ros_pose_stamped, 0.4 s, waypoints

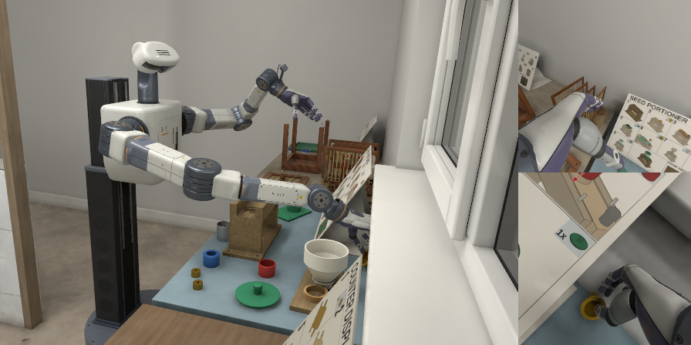R 849 -172 59, 31 9 -95, 91 26 32, 21, tips 15 28 124, 23 65 125, 6 65 125, -10 40 66, -21 39 60. L 568 313 352, 50 -50 -71, -71 -71 0, 96, tips 15 12 123, 21 -106 124, 4 -106 125, -13 -107 122, -28 -104 102. Base. Camera 816 -1314 585, -25 93 -28, 96 27 5
right_pose: {position: {x: 0.8494, y: -0.1719, z: 0.0589}, orientation: {x: 0.596, y: 0.787, z: 0.129, w: 0.098}}
right_gripper: {position: 0.0215}
right_thumb: {thumb_x: 0.0150, thumb_y: 0.0285, thumb_z: 0.1242}
right_index: {index_x: 0.0232, index_y: 0.0650, index_z: 0.1251}
right_middle: {middle_x: 0.0060, middle_y: 0.0649, middle_z: 0.1249}
right_ring: {ring_x: -0.0098, ring_y: 0.0405, ring_z: 0.0664}
right_little: {little_x: -0.0212, little_y: 0.0391, little_z: 0.0599}
left_pose: {position: {x: 0.5678, y: 0.3130, z: 0.3524}, orientation: {x: 0.854, y: -0.353, z: 0.353, w: 0.147}}
left_gripper: {position: 0.0960}
left_thumb: {thumb_x: 0.0151, thumb_y: 0.0120, thumb_z: 0.1231}
left_index: {index_x: 0.0211, index_y: -0.1057, index_z: 0.1242}
left_middle: {middle_x: 0.0040, middle_y: -0.1062, middle_z: 0.1253}
left_ring: {ring_x: -0.0125, ring_y: -0.1069, ring_z: 0.1215}
left_little: {little_x: -0.0281, little_y: -0.1044, little_z: 0.1022}
base: {forward: 0.0000, left: 0.0000, turn_left: 0.000}

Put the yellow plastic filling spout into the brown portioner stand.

right_pose: {position: {x: 0.8519, y: -0.1713, z: 0.0474}, orientation: {x: 0.595, y: 0.787, z: 0.129, w: 0.098}}
right_gripper: {position: 0.0217}
right_thumb: {thumb_x: 0.0146, thumb_y: 0.0286, thumb_z: 0.1238}
right_index: {index_x: 0.0232, index_y: 0.0651, index_z: 0.1251}
right_middle: {middle_x: 0.0060, middle_y: 0.0651, middle_z: 0.1250}
right_ring: {ring_x: -0.0099, ring_y: 0.0405, ring_z: 0.0665}
right_little: {little_x: -0.0210, little_y: 0.0391, little_z: 0.0600}
left_pose: {position: {x: 0.5671, y: 0.3125, z: 0.3528}, orientation: {x: 0.854, y: -0.353, z: 0.353, w: 0.147}}
